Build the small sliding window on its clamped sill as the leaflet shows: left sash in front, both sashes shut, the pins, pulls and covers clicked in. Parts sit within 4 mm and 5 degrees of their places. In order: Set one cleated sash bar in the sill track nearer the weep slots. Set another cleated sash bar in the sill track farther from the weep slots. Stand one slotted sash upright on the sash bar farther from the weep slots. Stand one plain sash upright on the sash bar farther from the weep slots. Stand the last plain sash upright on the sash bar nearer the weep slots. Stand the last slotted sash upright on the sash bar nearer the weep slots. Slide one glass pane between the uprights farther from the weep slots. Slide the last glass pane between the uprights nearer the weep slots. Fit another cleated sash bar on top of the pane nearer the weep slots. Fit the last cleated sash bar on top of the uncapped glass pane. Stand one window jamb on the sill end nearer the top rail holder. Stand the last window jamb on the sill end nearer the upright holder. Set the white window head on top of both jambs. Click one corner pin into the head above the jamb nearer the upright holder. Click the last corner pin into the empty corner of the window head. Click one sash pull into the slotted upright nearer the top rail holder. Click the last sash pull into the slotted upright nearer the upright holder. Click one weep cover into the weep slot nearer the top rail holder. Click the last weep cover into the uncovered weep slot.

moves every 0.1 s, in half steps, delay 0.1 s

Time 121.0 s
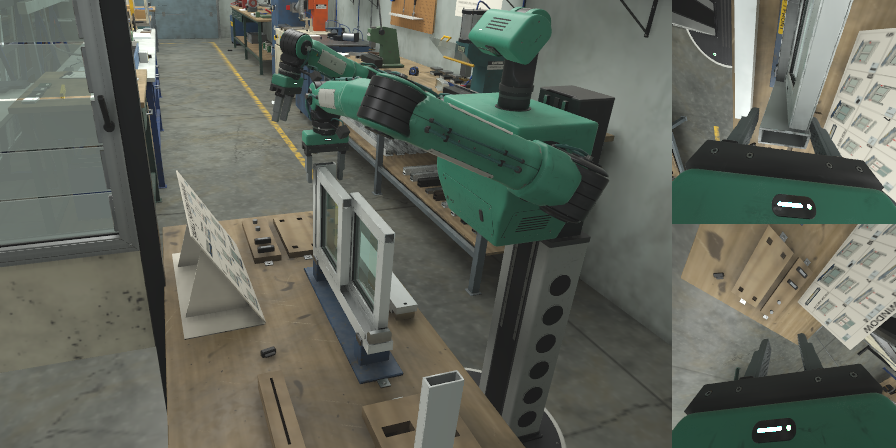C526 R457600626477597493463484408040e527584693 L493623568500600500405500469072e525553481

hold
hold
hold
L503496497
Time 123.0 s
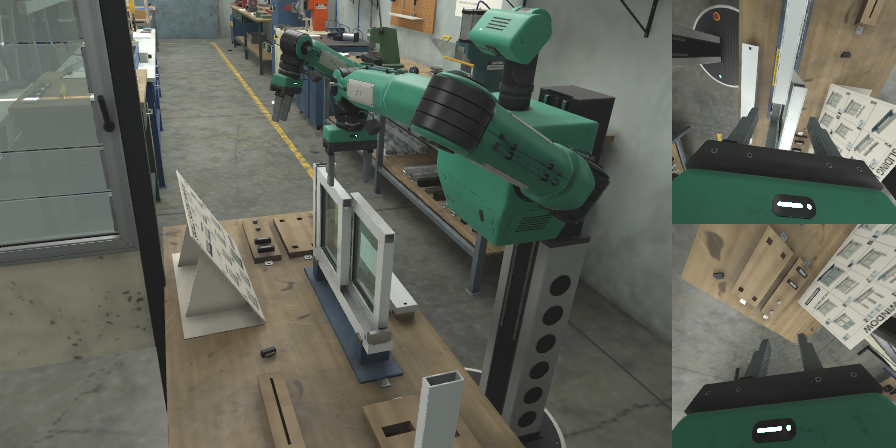C526 R457600626477597493463484408040e527584693 L508608523499600501405499468072e545546436

L538502394e568520414
L540504395e573524420
L538504392e578530423
L538504392e583532427
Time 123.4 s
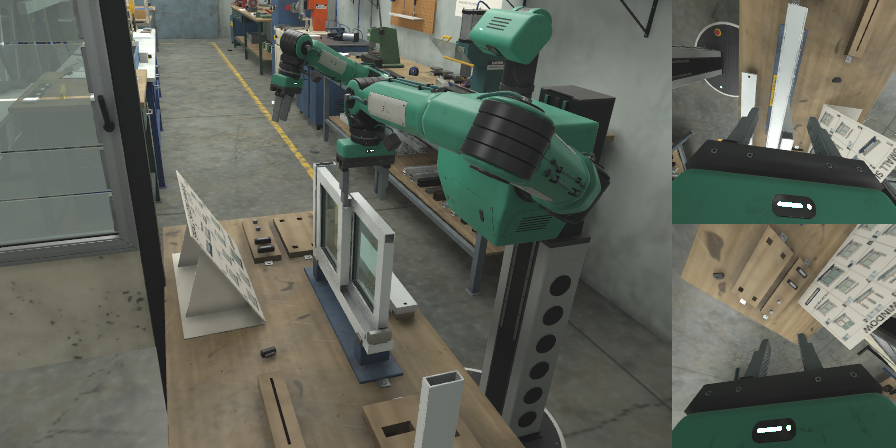C526 R457600626477597493463484408040e527584693 L516608500499600501405499468072e560550417

L538506394e586534433
L538508394e588538438
L536508394e588542447
L534510393e591544451
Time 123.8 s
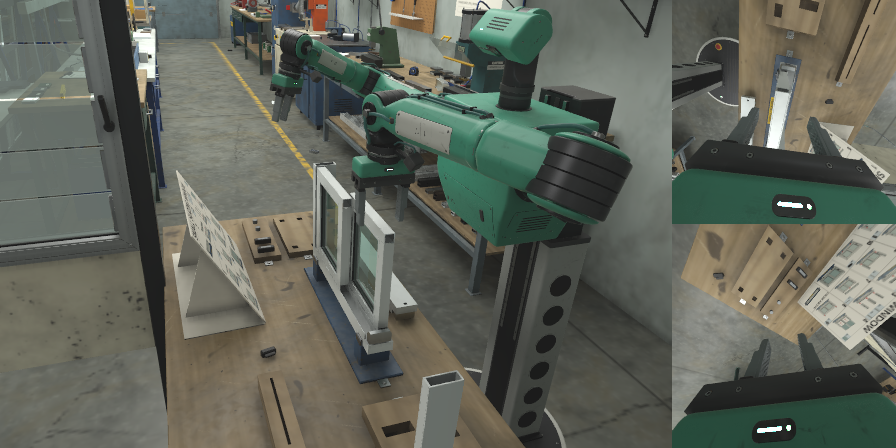C526 R457600626477597493463484408040e527584693 L523610478499600501405499469072e579557402

L532512393e589548459
L532514393e590548465
L530516392e586548473
L528516394e582542480
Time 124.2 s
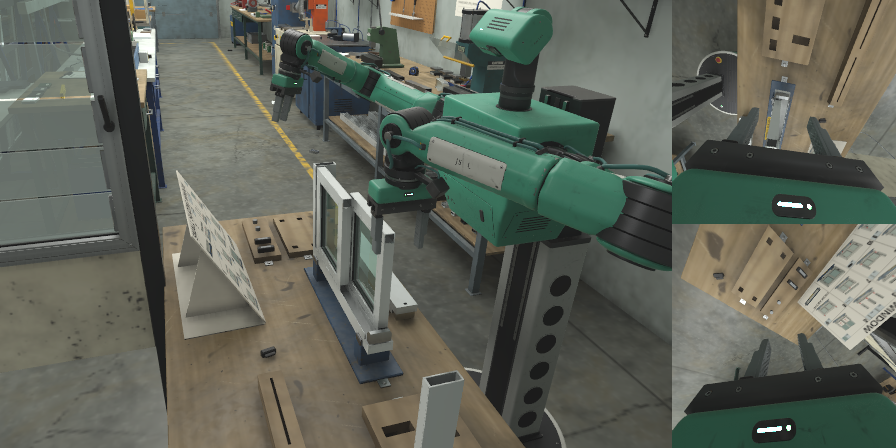C526 R457600626477597493463484408040e527584693 L529613455499600501405499468072e600567393

L526518393
L524520393
L521524394
L519524393
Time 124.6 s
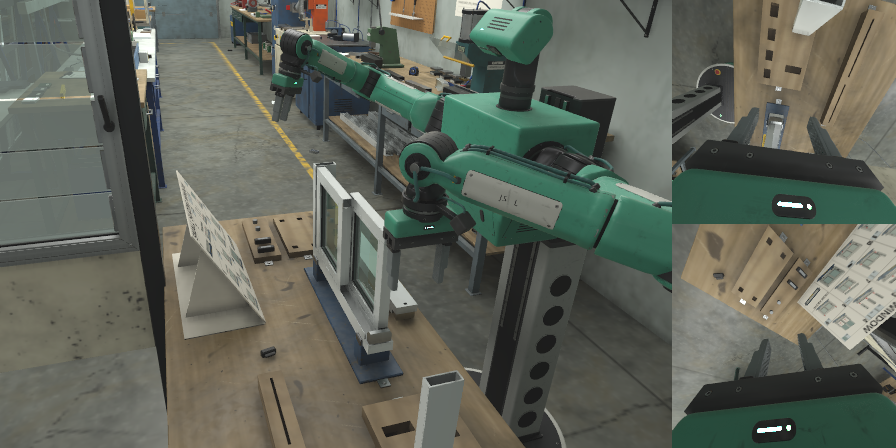C526 R457600626477597493463484408040e527584693 L535617432499600501405499468072e617577389

L519526393
L519526395
L517528401
L517528411
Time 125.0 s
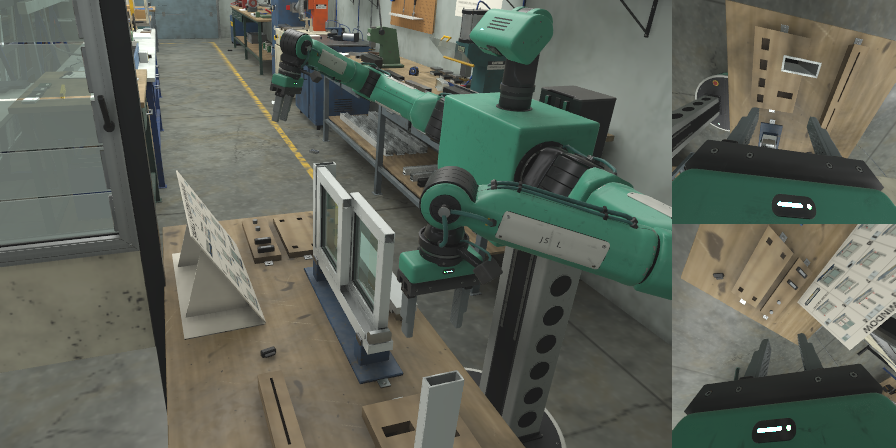C526 R457600625477597493463484408040e527584693 L538623409499600501405500468072e629585389

L513528435
L508530463
L502546484
L501558498
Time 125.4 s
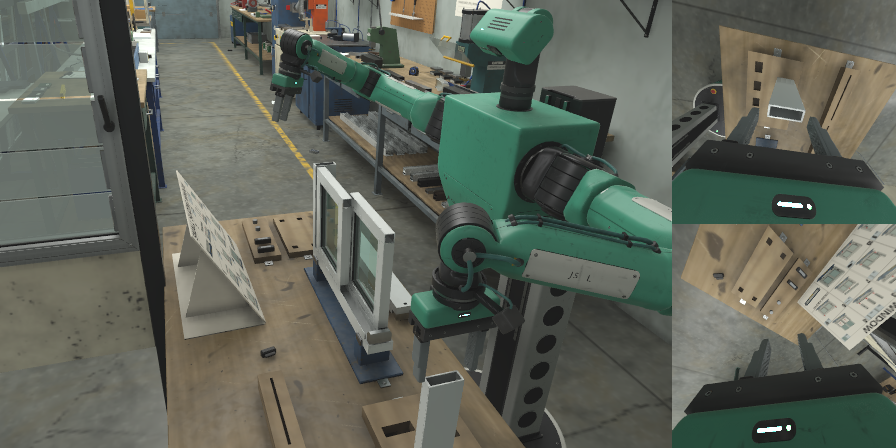C526 R457600625477597493463484408040e527584693 L541629395499600500405500468072e634588390

L501556502
L501542502
L502522501
hold
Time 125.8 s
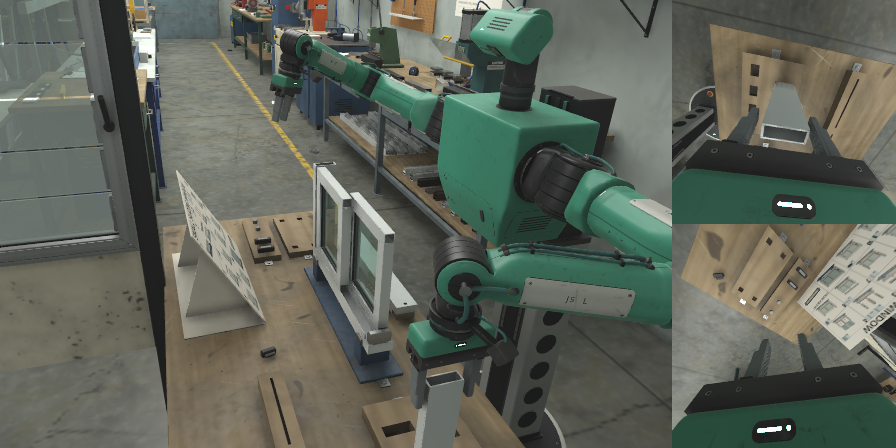C526 R457600625477597493463484408040e527584693 L541640394499600500405499468072e634590390

hold
L501498502500502500474
hold
L502498501500500500500
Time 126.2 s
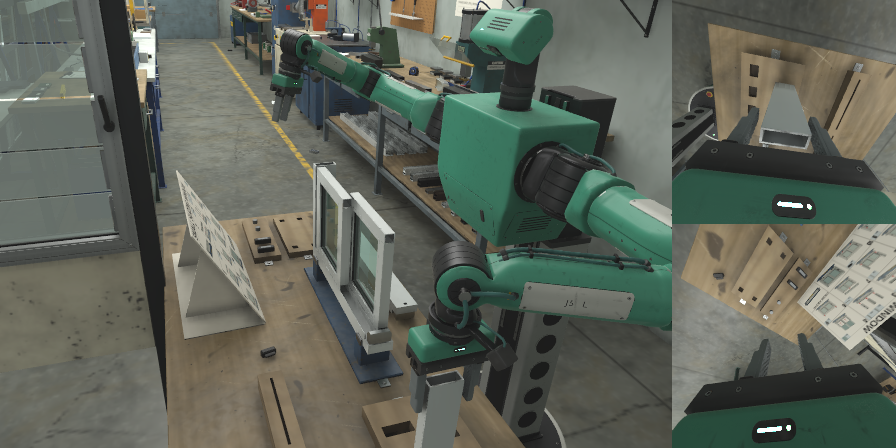C526 R457600625477597493463484408040e527584693 L541642394499600500405499469064e635590390

hold
hold
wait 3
L501498504
hold
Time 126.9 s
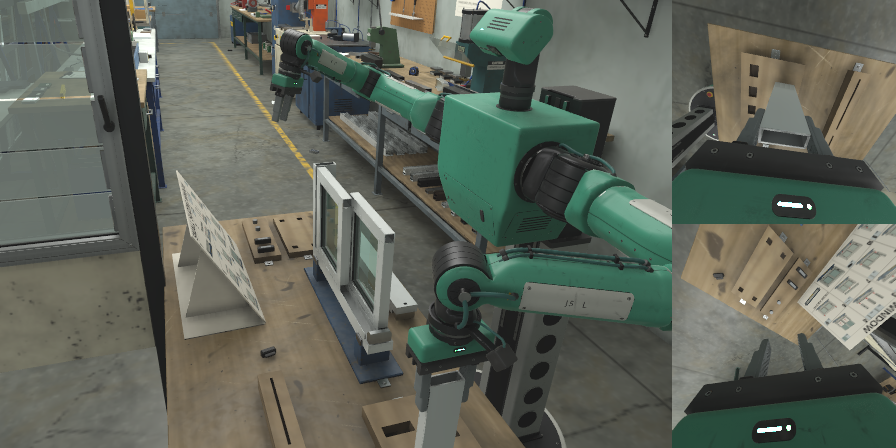C526 R457600625477597493463484408040e527584693 L541642394499600500405500469056e635590390

hold
hold
L502478501
L501460502
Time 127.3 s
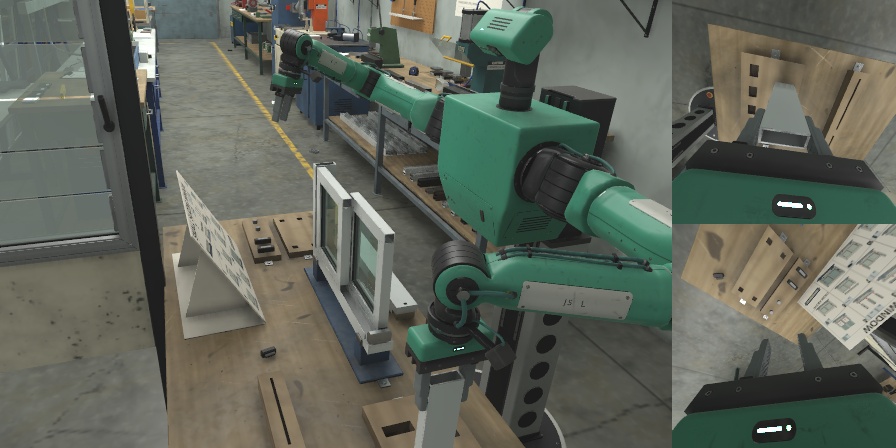C526 R457600625477597493463484408040e527584693 L541641395500600500405500469056e634590390

L499454510
L495456526e488484499
L490456555e478478498
L483456582
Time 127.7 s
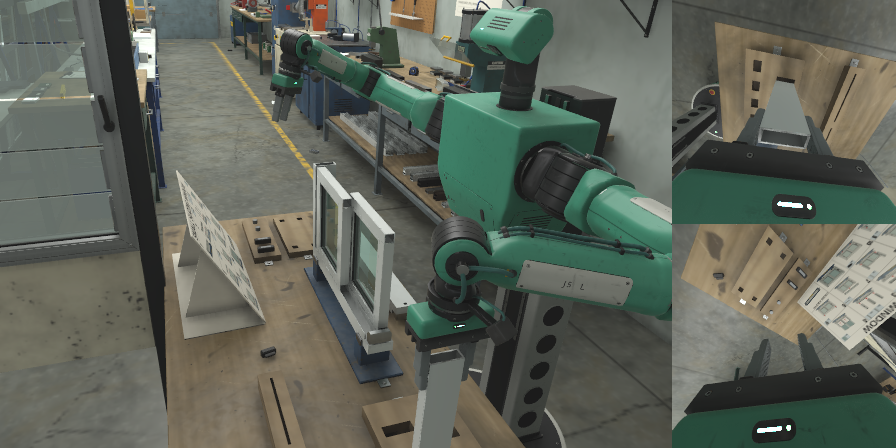C526 R457600625477597493463484408040e527583693 L540633398499600500405500469056e633588390

L481460598
L479460604
L479458606
L479456604e433458503
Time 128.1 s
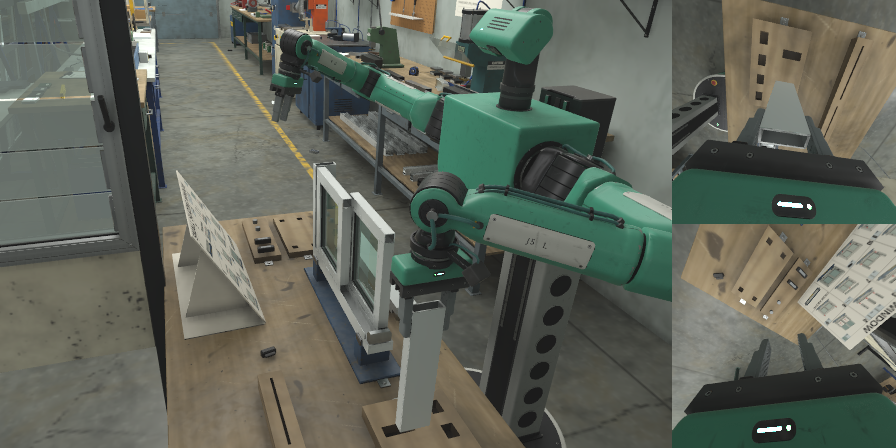C526 R457600625477597493463485408040e527584693 L535625419500600500405500469056e625583389

L479454604e430452507
L479454604e425450511
L479462606e419450516
L479472606e418452520
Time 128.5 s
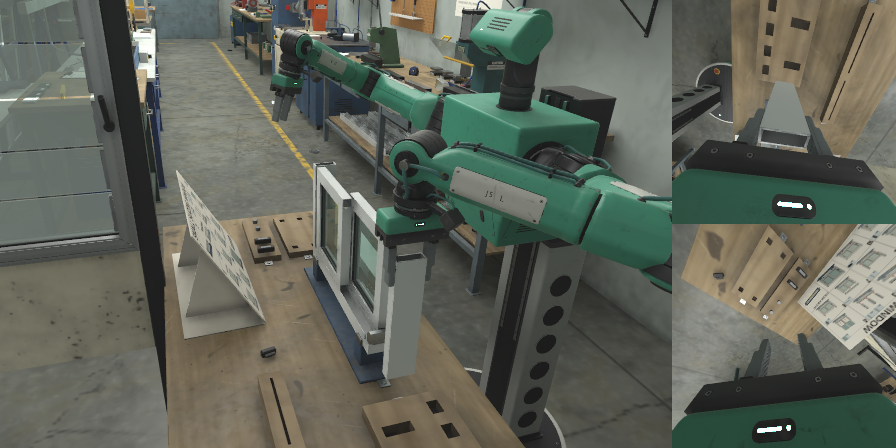C526 R457600625477597493463485408040e527584693 L531616441500600500405500469056e611574390

L481482605e415456525
L483490599e418462528
L488496578e434474524
L491498551e454482519
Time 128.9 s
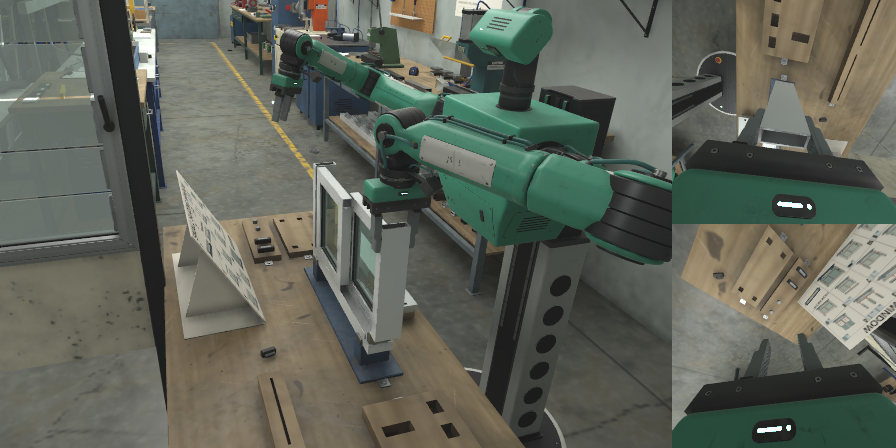C526 R457600626477597493463484408040e527584693 L526613462500600500405500469056e594565395

L498500524
L500500506
L502498499
hold
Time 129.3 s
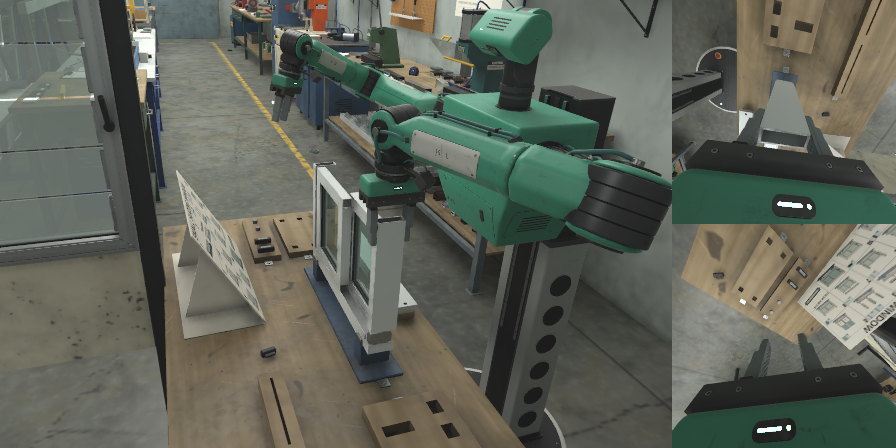C526 R457600626477597493463484408040e527584693 L525613467500600500405500469056e588562397

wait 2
L500504506
L499512510
L499518510
L501522504
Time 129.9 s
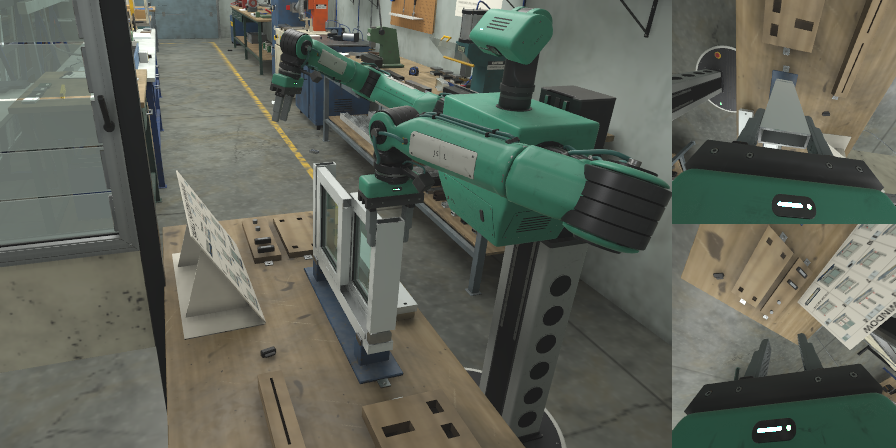C526 R457600626477597493463484408040e527584693 L525615468499600500405500469056e587563398

L502522501
L502522499
L502522499
L502520499
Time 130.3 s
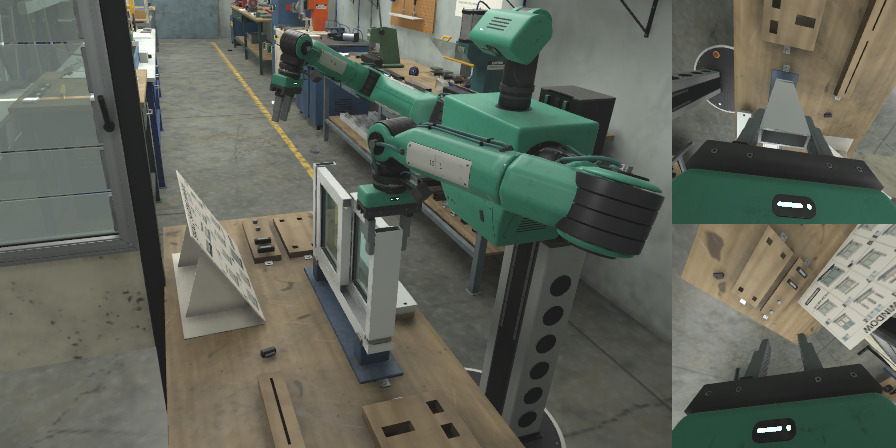C526 R457600626477597493463484408040e527584693 L525620469499600500405500469056e586565397

L502510501
hold
hold
hold
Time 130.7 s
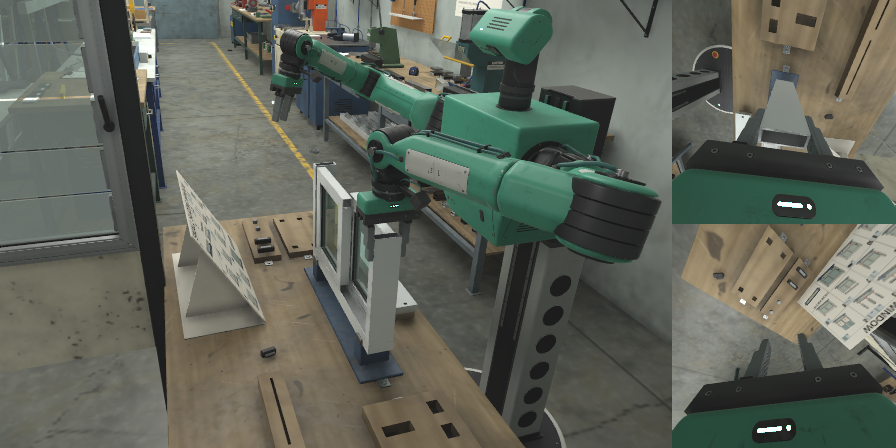C526 R457600626477597493463484408040e527584693 L524623469500600500405500469056e585566397

L504502499500500500516
hold
hold
hold
